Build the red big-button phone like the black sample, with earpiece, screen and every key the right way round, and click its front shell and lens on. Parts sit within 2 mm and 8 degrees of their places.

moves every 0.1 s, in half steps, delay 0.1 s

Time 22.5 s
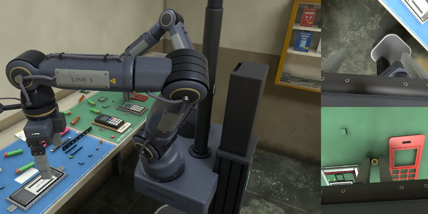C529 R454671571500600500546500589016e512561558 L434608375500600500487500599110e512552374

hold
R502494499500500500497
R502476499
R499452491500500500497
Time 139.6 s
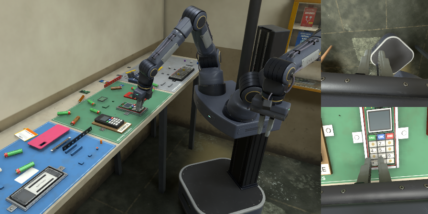C529 R472664537477597512547500588013e538558562 L589631437500600500420500560015e650559484

R499500503499500498510
R501500502499500498507
R502498503500500500500
hold
hold
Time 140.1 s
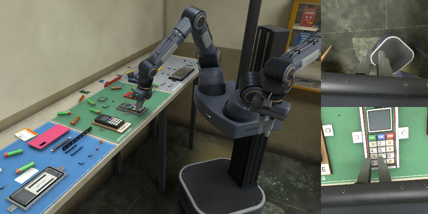C529 R473664537477597512547500588017e538558562 L589631437500600500420500560015e650559484

hold
R501490504
R500474507
R500464532
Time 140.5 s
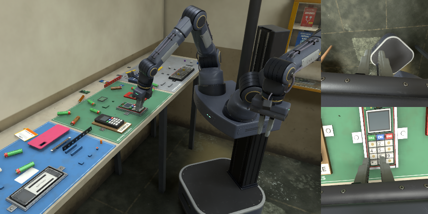C529 R473663537477597512547500588020e538558562 L589631437500600500420500560015e650559484

R501464572499502498500
R502472605498504497500
R502484623497506495500
R501492628498506494500
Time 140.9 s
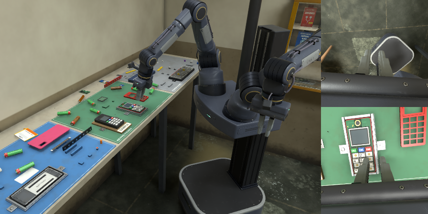C529 R473656553479597511548500588020e539551573 L589631437500600500420500560015e650559484

R502498630498506494500
R502498630497506495500
R502500630497508495500
R503500631498508494500
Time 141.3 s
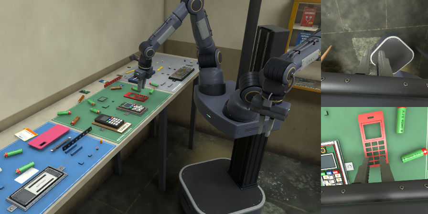C529 R473656581483598510552500585020e538546590 L589631437500600500420499560015e650559484

R502500630497506495500
R501498628497506495500
R501498628497506495500
R500498631498506494500
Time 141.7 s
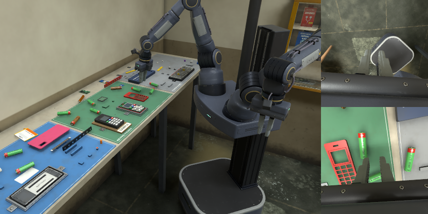C529 R473656608488599508556500583020e537544606 L589631437500600500420499560015e650559484

R502500627497506495500
R501500625497508495500
R502498630497508495500
R501498628497506495500
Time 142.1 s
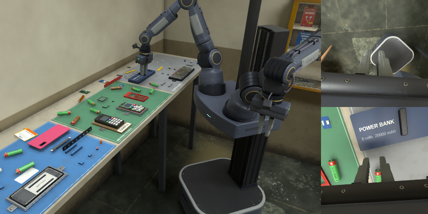C529 R473656635492600506560500580020e535545619 L589631437500600500420499560015e650559484

R501500628497506495500
R501500628497506495500
R502500627497506495500
R502502627497506495500
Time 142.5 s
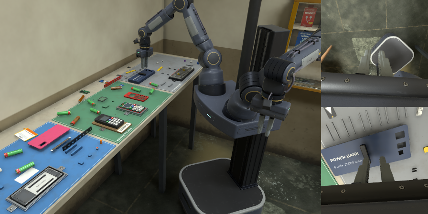C529 R473656663496600503564500577020e530550627 L589631437500600500420500560015e650559484

R501508628497506495500
R502522615498506497500
R503538593499506498500
R503544561499504498500
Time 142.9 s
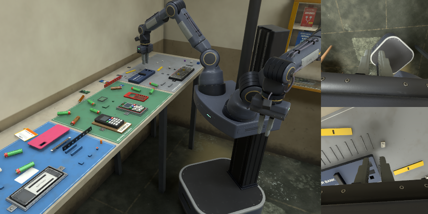C529 R474659688500600500567500574020e521559637 L589631437500600500420500560015e650559484

R502538530
R500524507
hold
hold
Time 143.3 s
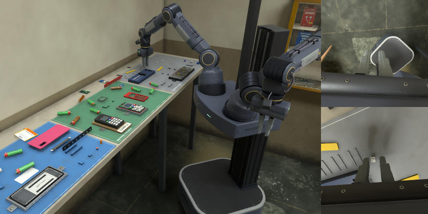C529 R474666694500600500568500573020e516567643 L589631437500600500420500560015e650559484

hold
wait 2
R501498497
hold
hold
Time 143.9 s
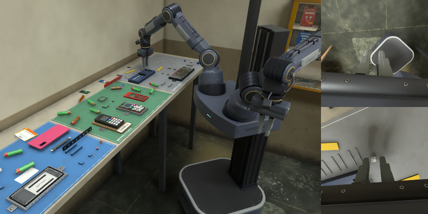C529 R474666694500600500568500573020e516567642 L589631437500600500420500560015e650559484

hold
R501508497
R502516496
R502516496
R502512499
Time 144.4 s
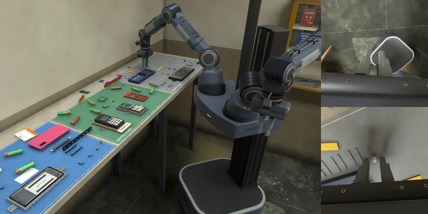C529 R474668693500600500568500573020e515567642 L589631437500600500420500560015e650559484

hold
hold
R500498500
hold
R500498500500500500489
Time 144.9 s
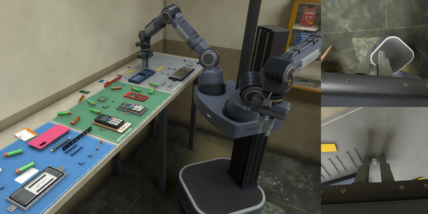C529 R474670693500600500568500573020e515568643 L589631437500600500420500560015e650559484

hold
hold
hold
R502496499500500500497
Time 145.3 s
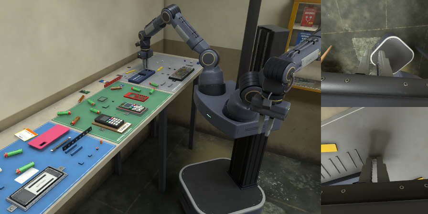C529 R474670693500600500568500573009e515568643 L589631437500600500420500560015e650559484

R502482499
R502462492
R503442462500488500500
R504434424500476500500
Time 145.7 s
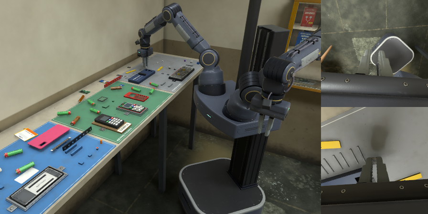C529 R474665691500600500567500574008e516566642 L588631437500600500420500560015e650559484

R507450393500464500500e548440450
R507474376500456500500e545448452
R504492368500450500500
R505498366500450500500
